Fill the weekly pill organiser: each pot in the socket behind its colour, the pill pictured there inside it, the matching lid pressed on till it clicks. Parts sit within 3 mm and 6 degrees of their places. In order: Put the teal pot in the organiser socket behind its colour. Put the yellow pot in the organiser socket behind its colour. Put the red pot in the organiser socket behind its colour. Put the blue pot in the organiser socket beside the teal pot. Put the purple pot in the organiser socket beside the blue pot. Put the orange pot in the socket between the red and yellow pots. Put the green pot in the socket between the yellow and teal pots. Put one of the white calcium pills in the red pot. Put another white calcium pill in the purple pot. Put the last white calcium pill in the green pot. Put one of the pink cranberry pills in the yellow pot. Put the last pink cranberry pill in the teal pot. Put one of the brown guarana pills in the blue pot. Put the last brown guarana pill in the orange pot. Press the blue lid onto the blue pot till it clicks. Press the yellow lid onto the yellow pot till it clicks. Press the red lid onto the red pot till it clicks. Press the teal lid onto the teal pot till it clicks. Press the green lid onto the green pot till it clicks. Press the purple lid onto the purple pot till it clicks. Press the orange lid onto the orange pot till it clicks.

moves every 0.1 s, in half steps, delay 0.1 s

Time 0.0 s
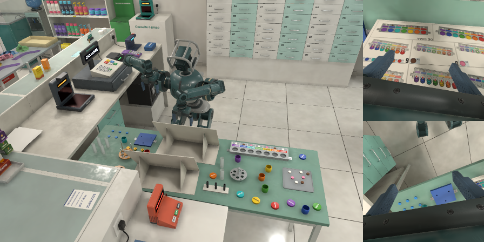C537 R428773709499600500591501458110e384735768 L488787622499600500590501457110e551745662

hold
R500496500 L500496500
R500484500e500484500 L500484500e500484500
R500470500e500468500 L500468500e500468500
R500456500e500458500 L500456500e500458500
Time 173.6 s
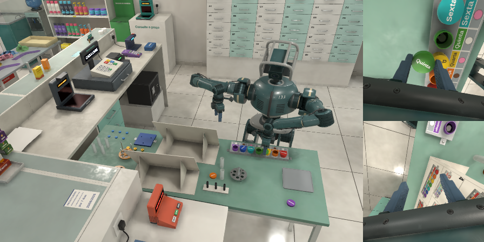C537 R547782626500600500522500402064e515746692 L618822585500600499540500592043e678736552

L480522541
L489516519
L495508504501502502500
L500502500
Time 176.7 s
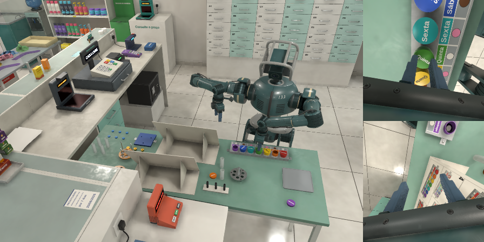C537 R547782626500600500522500402064e515746692 L614826594500600500540500592024e668738554

L500528500
L500530500
hold
hold
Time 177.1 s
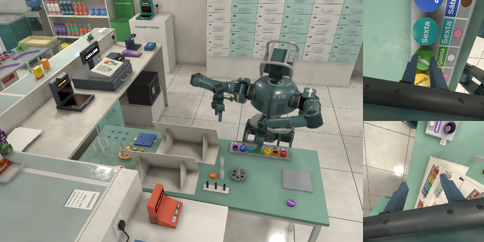C537 R547782626500600500522500402064e515746692 L614828594499600499540501592024e667739554

hold
hold
L501508502
L502488495e509488500
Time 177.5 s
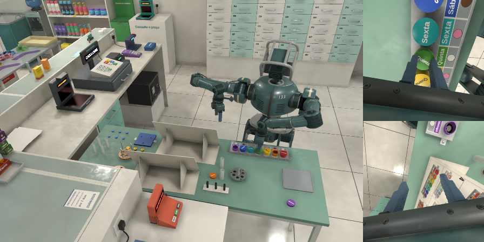C537 R547783626500600500522500402064e515746692 L614828594499600499540501592024e667740554

L509478460e535482494
L518476422500500500540
L524484402
L523492396
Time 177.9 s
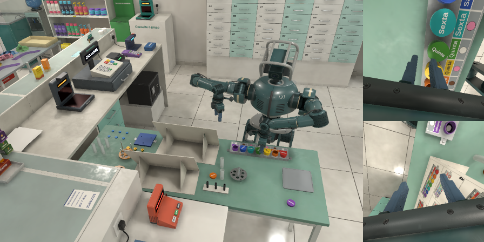C537 R547782626500600500522500402064e515746692 L616824584500600500540500592028e674737552

L525496395
L525498395
L525500397
L525500397
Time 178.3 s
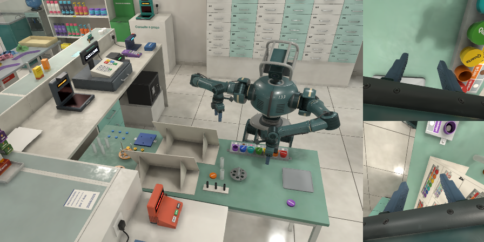C537 R547782626500600500522500402064e515746692 L621823562499600501540500592064e688739550

L524500397
L523500396e521508498
L524502397499500498500
L523500396
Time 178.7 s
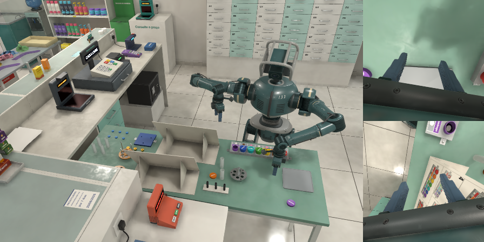C537 R547782626500600500522500402064e515746692 L626823540499600501540500592064e695742549

L524504397
L524504397
L524506397
L524510397
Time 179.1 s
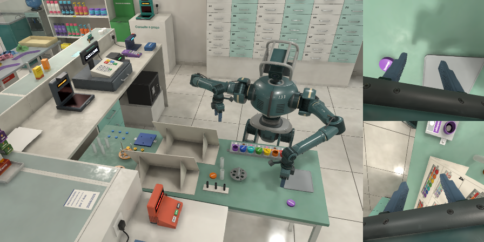C537 R547782626500600500522500402064e515746692 L630823518499600501540500592064e696746548

L524516402
L521520410
L514528433499500498500
L507534459
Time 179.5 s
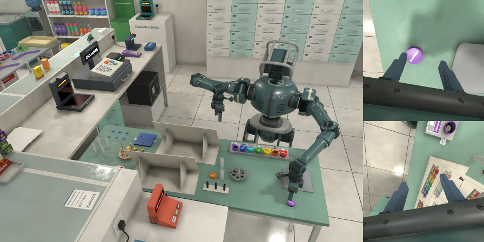C537 R547782626500600500522500402064e515746692 L635827498499600501540500592064e690753547

L502524481
hold
hold
hold
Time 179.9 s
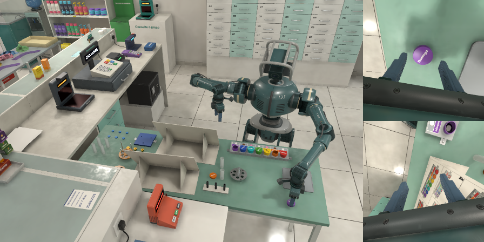C537 R547782626500600500522500402064e515746692 L636831494500600500540500592064e685758547

L497512499
L497522499
L496528500
L497526499
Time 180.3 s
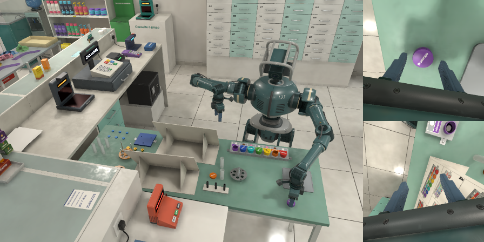C537 R547782626500600500522500402064e515746692 L635833494500600500540500592064e684759547

L498520501
L500514500
hold
L500502500
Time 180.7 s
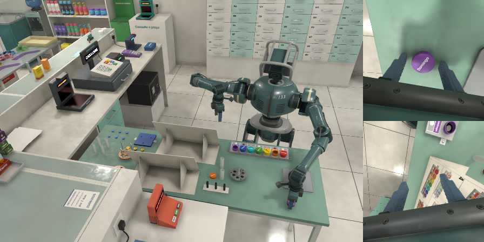C537 R547782626500600500522500402064e515746692 L635837494500600500540500592064e683762547

hold
L500500500500500500466
hold
hold
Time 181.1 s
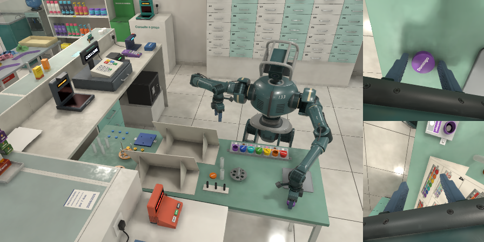C537 R547782626500600500522500402064e515746692 L635837494500600500540500592055e683762547

hold
hold
hold
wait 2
L501484502500502500500
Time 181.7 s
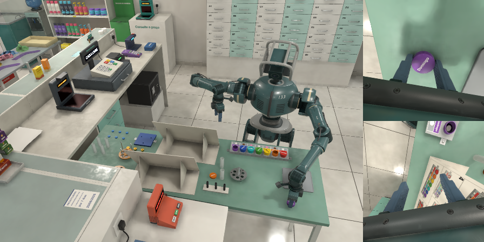C537 R547782626500600500522500402064e515746692 L635837494500600500540500592043e683762547

L501464506500506500500
L506446526501518502500
L511442550501528502500
L513448574500534500500e571442504
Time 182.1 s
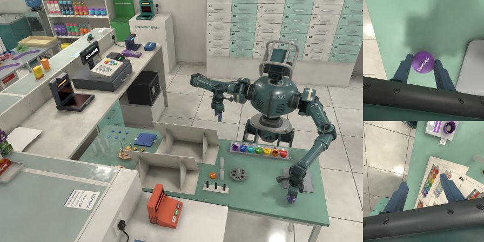C537 R547783626500600500522500402064e515746692 L636829498499600500548500588043e687757547

L516462588502536499500e569450509
L517474594502538499500
L518480596502538499500
L518484596502536499500
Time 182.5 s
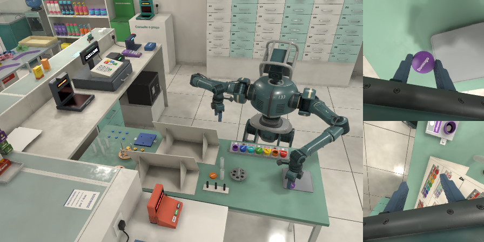C537 R547783626500600500522500402064e515746692 L639822516500600499570501572043e702747548

L518488596502536499500
L516492592502534499500
L515494582502530499500e529488510
L509498551503518501500e514490506
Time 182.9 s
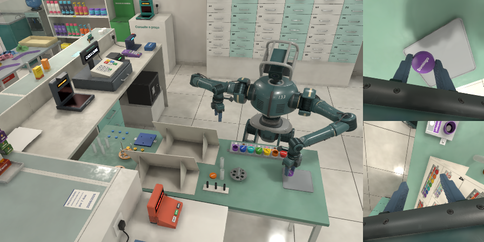C537 R547782626500600500522500402064e515746692 L643819536500600500585500552043e712744551

hold
hold
hold
hold
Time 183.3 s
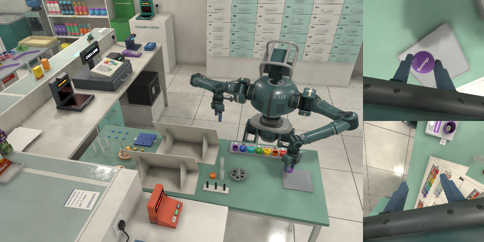C537 R547783626500600500522500402064e515746692 L644819540500600501588500547043e715743552

B500498501
B500495502
L500500500 B501490504
B501486505
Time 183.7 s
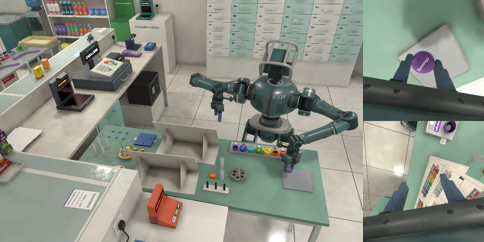C537 R546782626500600500522500403064e514746692 L643819540499600501588500548043e714743552

B501482506
B501478507
B502475509
B502472510
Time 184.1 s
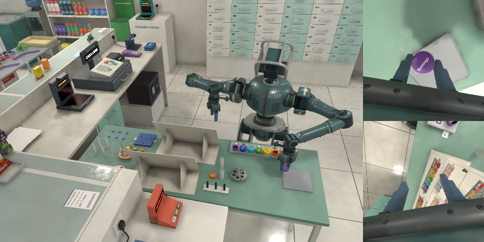C537 R539782627500600500524500403064e507746692 L638819543499600501587500549043e709743556

B502469511
B502467512
B503465513
B503463513
